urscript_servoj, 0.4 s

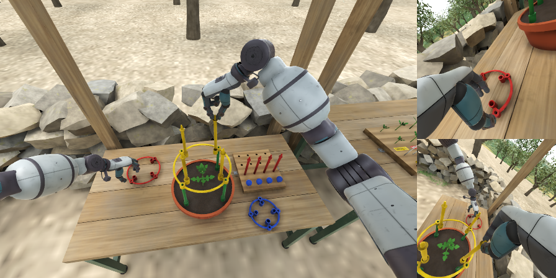R joints 65 25 -40 101 74 -90 -22, 657 6 506, 0 0 -100, 20 98 0, 0, tips 21 44 153, 25 68 155, 9 56 79. L joints 62 62 -92 74 109 -15 -38, 645 483 68, 1 0 -100, -88 48 -1, 61, tips 22 -17 153, 34 -98 155, 9 -98 154. Torso joints 548. Head 3 46. Camera 136 4 908, 70 4 -72, 5 -100 0
servoj([1.1427, 0.4306, -0.7007, 1.7609, 1.2964, -1.5621, -0.3855]) # right
rq_move(255) # right
set_thumb([0.021, 0.044, 0.153]) # right
set_index([0.025, 0.068, 0.155]) # right
set_middle([0.009, 0.056, 0.079]) # right
servoj([1.0890, 1.0802, -1.6023, 1.2971, 1.9053, -0.2634, -0.6621]) # left
rq_move(125) # left
set_thumb([0.022, -0.017, 0.153]) # left
set_index([0.034, -0.098, 0.155]) # left
set_middle([0.009, -0.098, 0.154]) # left
set_torso([0.548])
set_head([0.0509, 0.8005])

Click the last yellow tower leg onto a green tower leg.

servoj([1.1363, 0.4285, -0.7047, 1.7534, 1.2903, -1.5540, -0.3942]) # right
set_thumb([0.022, 0.053, 0.150]) # right
set_index([0.026, 0.059, 0.152]) # right
set_middle([0.009, 0.055, 0.079]) # right
servoj([1.0884, 1.0799, -1.6014, 1.2965, 1.9063, -0.2638, -0.6633]) # left
set_thumb([0.022, -0.018, 0.153]) # left
set_index([0.034, -0.099, 0.154]) # left
